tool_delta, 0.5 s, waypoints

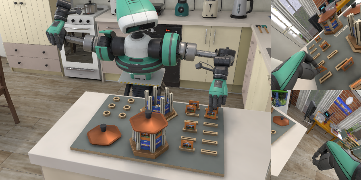R -403 431 1300, 0 100 0, -38 0 -92, 0, tips 13 41 123, 19 51 125, 6 44 68, -10 41 60, -21 40 55. L 324 641 1001, -3 100 -9, 35 10 93, 0, tips 15 -41 124, 17 -55 125, 6 -44 69, -10 -40 61, -21 -40 55. Base. Camera 718, -1 47 88, 100 3 0

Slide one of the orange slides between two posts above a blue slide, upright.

R500500500t501502499i500497499m500500500r500500500l500500500 L573500442501498540500t500495499i500507498m500500497r500499498l500498498 B500500500
